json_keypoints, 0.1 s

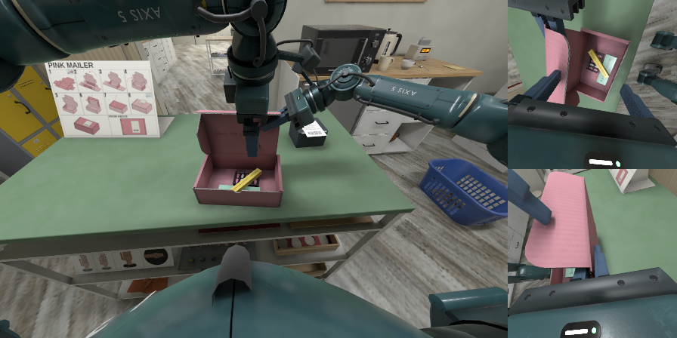R 527 -76 1046, 11 84 -53, 99 -10 4, 9. L 427 -34 1098, 32 -3 -95, -94 12 -32, 110. Base. Head -5 44. Camera 110 -7 1287, 71 -6 -70, -9 -100 0
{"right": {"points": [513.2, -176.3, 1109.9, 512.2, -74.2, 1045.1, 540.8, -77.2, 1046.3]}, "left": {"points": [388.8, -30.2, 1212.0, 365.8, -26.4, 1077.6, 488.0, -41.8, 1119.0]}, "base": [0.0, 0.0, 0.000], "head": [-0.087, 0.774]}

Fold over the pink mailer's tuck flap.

{"right": {"points": [514.4, -176.9, 1109.9, 515.5, -74.8, 1045.7, 540.3, -77.5, 1046.6]}, "left": {"points": [384.4, -29.8, 1182.6, 364.3, -27.4, 1047.7, 485.6, -42.2, 1091.9]}, "base": [0.0, -0.1, 0.000], "head": [-0.084, 0.774]}
